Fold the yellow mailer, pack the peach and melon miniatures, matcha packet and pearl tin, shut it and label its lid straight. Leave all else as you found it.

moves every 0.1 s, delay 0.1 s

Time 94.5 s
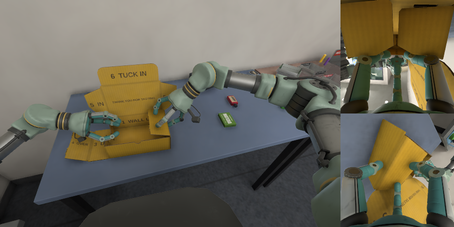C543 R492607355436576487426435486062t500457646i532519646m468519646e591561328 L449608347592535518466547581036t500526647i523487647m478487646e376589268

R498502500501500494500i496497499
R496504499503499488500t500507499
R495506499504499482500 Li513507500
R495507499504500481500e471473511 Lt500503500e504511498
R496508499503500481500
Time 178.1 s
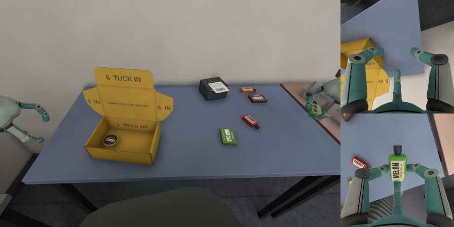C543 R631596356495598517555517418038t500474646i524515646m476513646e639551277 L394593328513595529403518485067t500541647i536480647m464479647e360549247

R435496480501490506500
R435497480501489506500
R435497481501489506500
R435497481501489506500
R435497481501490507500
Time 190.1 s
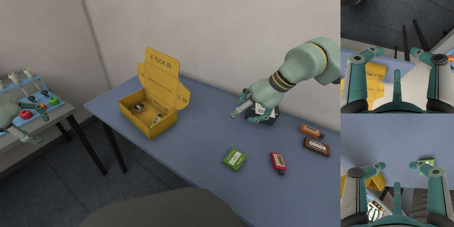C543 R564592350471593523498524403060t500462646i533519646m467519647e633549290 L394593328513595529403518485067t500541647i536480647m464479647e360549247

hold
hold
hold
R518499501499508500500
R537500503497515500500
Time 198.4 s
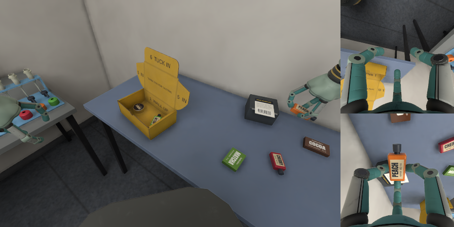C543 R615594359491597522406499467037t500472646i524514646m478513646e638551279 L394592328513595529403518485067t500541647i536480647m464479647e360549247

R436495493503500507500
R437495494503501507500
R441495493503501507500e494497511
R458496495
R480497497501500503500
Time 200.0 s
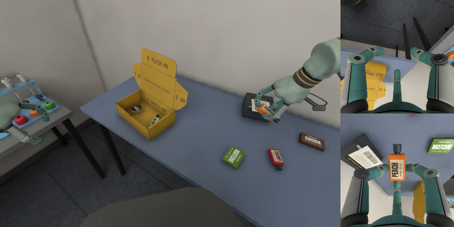C543 R586593356481594526406490468037t500472646i524514646m478512646e635551283 L393593328513595529403518485067t500541647i536480647m464479647e359549247

B511546452
B513552445
B515557439
B516561434
B518565430
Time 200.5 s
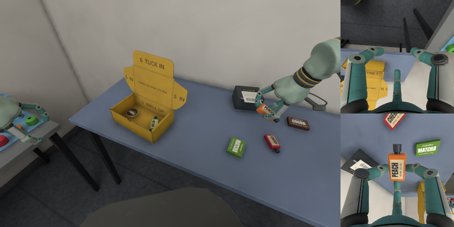C543 R587593356481594527406490468037t500472646i524514646m478512646e636551284 L393593329513595529403518485067t500541647i536480647m464479647e359549248

Ri491494496m510495496 B519569427
B520571424
B520572422
B520573422
B520572423
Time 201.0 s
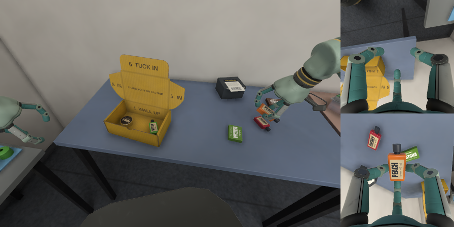C543 R587593356481594526406490468037t500472646i524513646m478513646e637551283 L394593329513595529403518485067t500541647i536480647m464479647e360549248

B519571424
B519568427
B517565430
B516561435
B515557440
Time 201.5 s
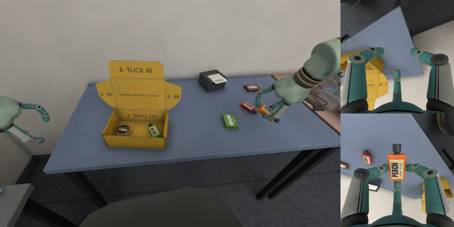C543 R587593356481595526406490468037t500472646i524513646m478513646e637551283 L394593329513595529403518485067t500541647i536480647m464479647e360549248

Rt500509497m509494497 B514551446
B511545452
B509538459
B507530467
B505522476
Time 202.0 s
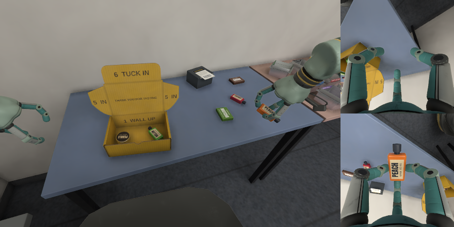C543 R587593356481595527406490468037t500472646i524513646m478513647e638551283 L394593328513595529403518485067t500541647i536480647m464479647e361549247

B503515485
B502507493
hold
hold
hold
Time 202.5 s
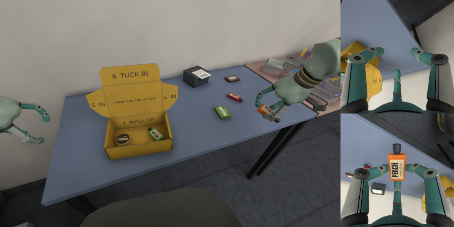C543 R587593356481595526406490468037t500472646i524513646m478513647e637551283 L394593328513595529403518485067t500541647i536480647m464479647e360549247

hold
hold
R476499498499501500500
R454500497497501500500
R435501497496501499500
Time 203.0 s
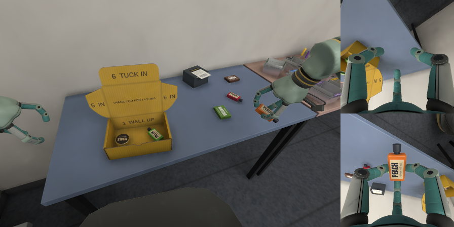C543 R580593356481595525406489468037t500472646i524513646m478513647e634551287 L394593328513595529403518485067t500541647i536480647m464479647e360549247

R432500497495501499500
R432500496496502500500
R433500496496502500500
R434501496496502500500e458496547
R434501496495501500500
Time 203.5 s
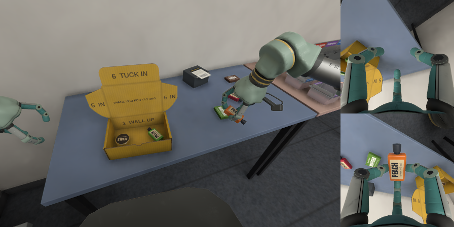C543 R550594354483597519405489472037t500472646i524513646m478513647e620550307 L394593328513595529403518485067t500541647i536480647m464479647e360549247

R434501496495501500500
R434500497496501500500
R433500497496502500500
R434500497496502500500
R434500496496502500500
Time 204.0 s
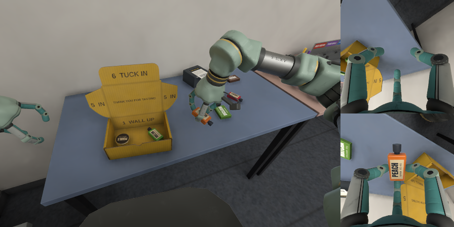C543 R521595352484598513404487475037t500472646i524513646m478513647e597549325 L394593328513595529403518485067t500541647i536480647m464479647e360549247

R434501496496501500500
R434501496496501501500
R434501497496501501500m509493496
R435500497496502500500
R436501497496502500500
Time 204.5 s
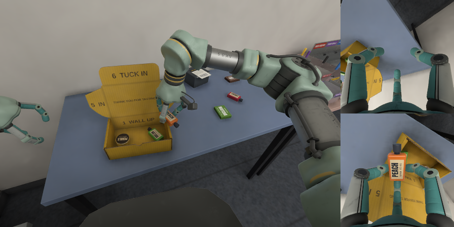C543 R491596351484599506403486478037t500472646i524514646m478512647e568549334 L394593328513595529403518485067t500541647i536480647m464479647e360549247

R441505497496502499500
R449512497497501498500
R463524498498501495500
R477534500498500493500
R489543501498500492500
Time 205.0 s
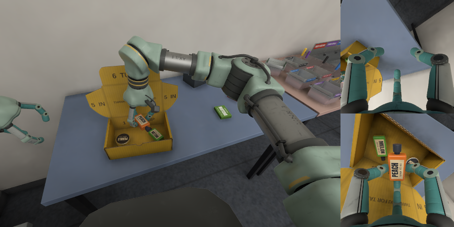C543 R470603350490600501402491480037t500472646i523514646m478512647e545552335 L394593328513595529403518485067t500541647i536480647m464479647e361549247

R496545502499500491500t500506498i495496499m505496498
R500541501499500493500
R501533500500500495500i494496498m506496498
R501526499t500508497i492495497m507495497
R501521499t500506498i494496498m506496498
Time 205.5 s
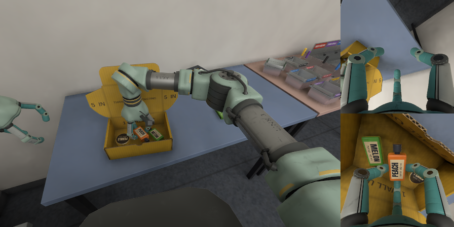C543 R469621350500600500402500480038t500472646i524514646m478513647e537560334 L394593328513595529403518485067t500541647i536480647m464479647e361549247

R501513499
hold
hold
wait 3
R503498500
hold
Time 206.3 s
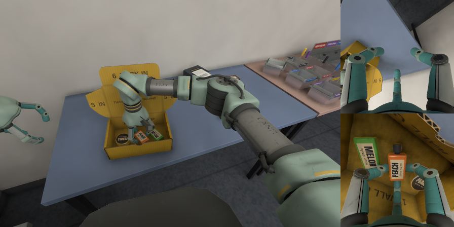C543 R469625350500600500402500480038t500472646i524514647m478513647e537562333 L394593328513595529403518485067t500541647i536480647m464479647e361549247

R503499500
hold
hold
Rt500503499i497497499m503498499
Rt500499500i499500500m501500500
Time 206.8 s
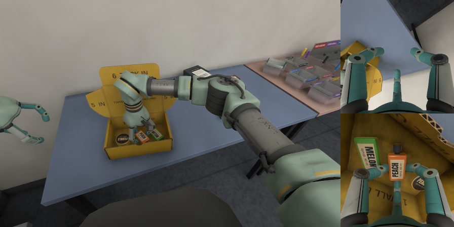C543 R469625350500600500402500480038t500472646i524514647m478513647e538562333 L394593328513595529403518485067t500541647i536480647m464479647e361549247

Rt500498500i501501500m499501500
Rt500497500i502502500m497501500
Rt500497500i504502500m496502500
Rt500494500i505503500m493504500
Ri504502500
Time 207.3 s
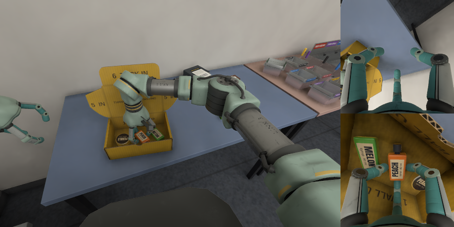C543 R469625351500600500402500480047t500468646i528516647m474515647e538562333 L394593328513595529403518485067t500541647i536480647m464479647e361549247

hold
hold
hold
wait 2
R501486499500500501500
R502464499500500502500
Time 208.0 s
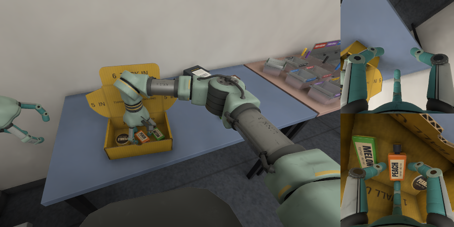C543 R469624350500600500402500480054t500464646i530518647m470518647e538562333 L394593328513595529403518485067t500541647i536480647m464479647e361549247

R503444498501500506500t500501500
R504435497502501509500
R512441496502501511500
R524452498502503511500
R539468500502504510500
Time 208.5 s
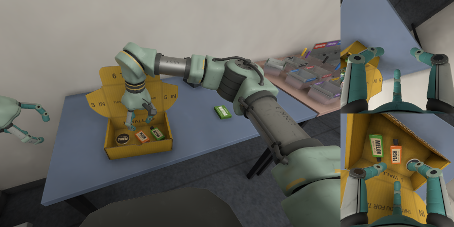C543 R472600350488599502402488482054t500465646i530518647m470518647e549550335 L394593328513595529403518485067t500541647i536480647m464479647e361549247

R553481503502506508500
R562491504502507506500
R567495505502508504500
R567496504502508504500
R567496504502508504500
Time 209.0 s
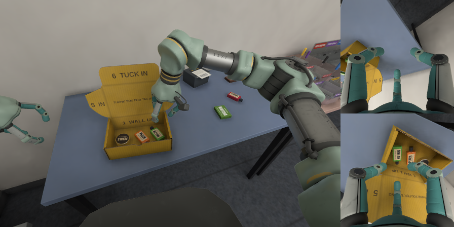C543 R498595352478597508403479492054t500465646i530518647m470518647e578552332 L394593328513595529403518485067t500541647i536480647m464479647e360549247

R567496504502508504500
R567496505502508504500
R567496506502509504500
R565496507502509504500
R562497511501508502500
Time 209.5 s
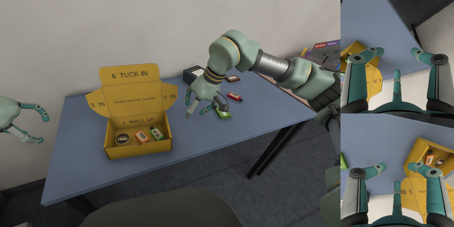C543 R527594356473595514404473504054t500465646i530518647m470518647e605555320 L394593328513595529403518485067t500541647i536480647m464479647e360549247

R558498518500508500500
R553500526499508498500
R549502534498509496500
R544503541498509494500
R540503547497509492500
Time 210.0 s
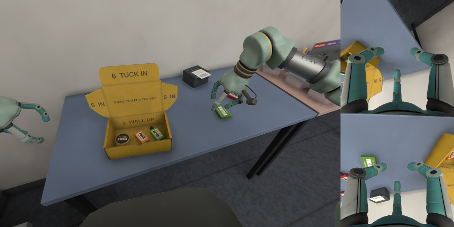C543 R550594369478596516404475516054t500465646i530518647m470518647e614553313 L394593328513595529403518485067t500541647i536480647m464479647e360549247

R534507549496508490500
R529512549494507489500
R521524543491506489500
R512536536488504488500
R505537525489502490500
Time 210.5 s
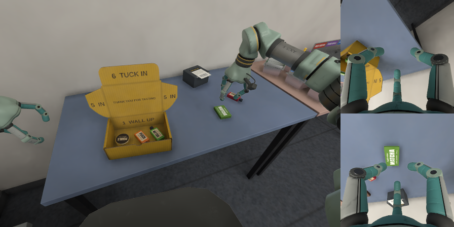C543 R563602389494600506404493528054t500465646i530518647m470518647e599551323 L394593328513595529403518485067t500541647i536480647m464479647e360549247

R500524513
R500508503498500497500
hold
hold
hold
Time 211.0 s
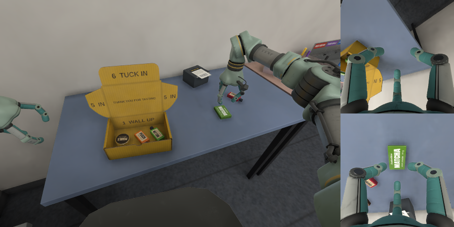C543 R563608392500600500404500528054t500465646i530518647m470518647e592552327 L394592328513595529403518485067t500541647i536480647m464479647e360549247

hold
hold
R499500499
hold
R499499499
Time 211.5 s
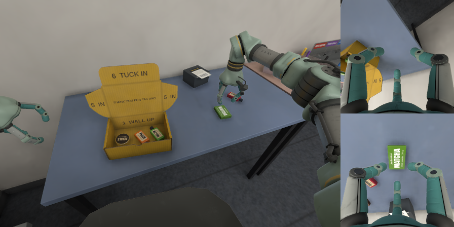C543 R563609392500600500404500528054t500465646i530518647m470518647e591552327 L394593328513595529403518485067t500541647i536480647m464479647e360549247

hold
hold
R501511498t500492500i507504499m493504499
R501523498t500485500i514507499m487508499
R502530498i513507500
R502527499t500491500m492505500
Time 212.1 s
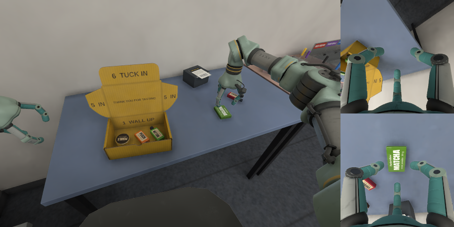C543 R563615392500600500404500528077t500453646i540523646m460523647e591556327 L394593328513595529403518485067t500541647i536480647m464479647e360549247

R501522499
R500519498
R500518498
R500516499
R501511499
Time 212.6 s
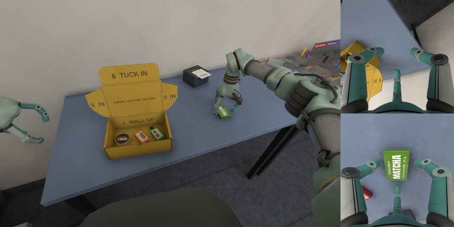C543 R563625392500600500404500528084t500450646i543525647m457525647e591561327 L394593328513595529403518485067t500541647i536480647m464479647e360549247

hold
hold
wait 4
R501498498
hold
hold
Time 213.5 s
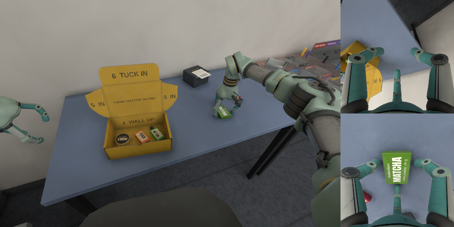C543 R563626392500600500404500528084t500450646i543525647m457525647e591562327 L394593328513595529403518485067t500541647i536480647m464479647e360549247

hold
Rt500504500i496498500m503498500
Rt500505500m504497500
Rt500505500i496498500
Rt500505500i496497500m504497500
Rt500505500i496497500m504498500
Rt500505500i496497500m504498500
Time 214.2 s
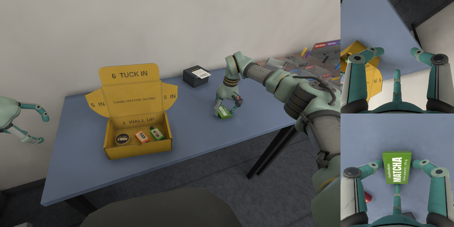C543 R563626392500600500404500528073t500456646i539522647m461522647e591562327 L394593328513595529403518485067t500541647i536480647m464479647e360549247

Rt500505500i495498500m505498500
Rt500505500i495498500m505497500
Rt500505500i495498500m505497500
Rt500501500i499499500m501499500
Rt500503499i495496498m505497498
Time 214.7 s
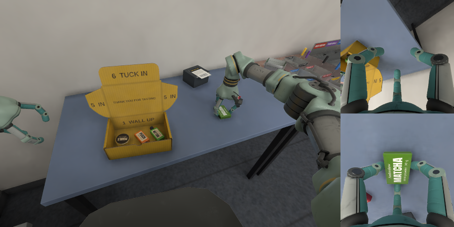C543 R563626392500600500404500528063t500461647i535520647m466520647e591562327 L394593328513595529403518485067t500541647i536480647m464479647e360549247

Rt500507498i490494497m509495497
hold
Ri492495498m508496498
Ri492495498
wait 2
R500475499502500501500
R500452499503500502500
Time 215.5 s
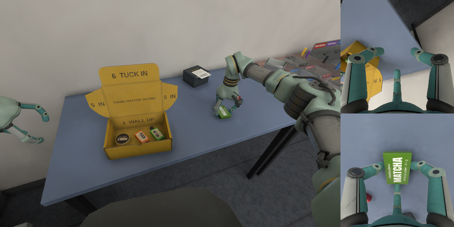C543 R563625392500600500404500528060t500462646i534519646m467519646e592561327 L394593328513595529403518485067t500541647i536480647m464479647e360549246

R501434498507500504500
R500434495509499506500
R496444488510496507500
R491455480509491507500
R484472468508486506500
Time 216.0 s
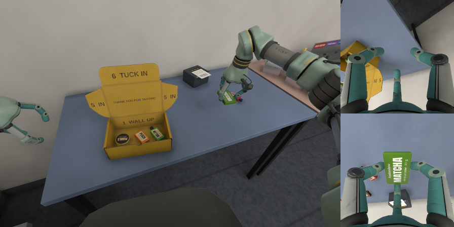C543 R562599389491599512403489523060t500462646i534519646m467519646e603550321 L394593328513595529403518485067t500541647i536480647m464479647e360549247

R479483459507482506500
R475492453506480506500
R474494452506479505500
R473495454506478505500
R471495456505478504500
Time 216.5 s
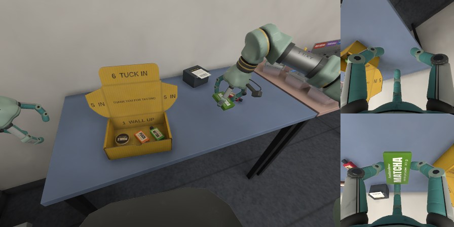C543 R551594370479596518402480492060t500462646i534519646m467519646e614553313 L394593328513595529403518485067t500541647i536480647m464479647e360549247

R467495462504478503500
R462497468503478501500
R456498475503477499500
R451500481502477498500
R447500486502478497500
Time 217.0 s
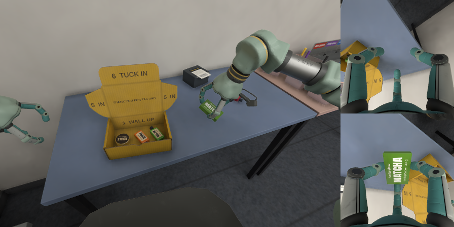C543 R533593357472595515411480458060t500462646i534519646m467519646e611553316 L394593328513595529403518485067t500541647i536480647m464479647e360549247

R445501490501478496500
R443501492502478495500e452492530
R443501493502478495500e446489529
R442501493502478495500
R443502493502478495500m507495499
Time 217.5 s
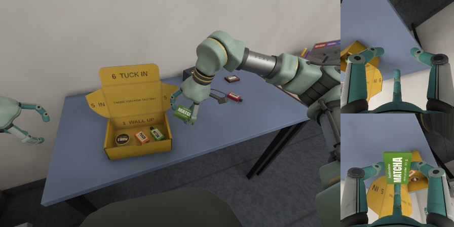C543 R508595352475596508429488430060t500462646i534519646m467519646e590550328 L394593328513595529403518485067t500541647i536480647m464479647e360549247

R443502493502478495500
R443502493502478495500
R444502493502478495500
R446504494501479495500
R454512495501482493500
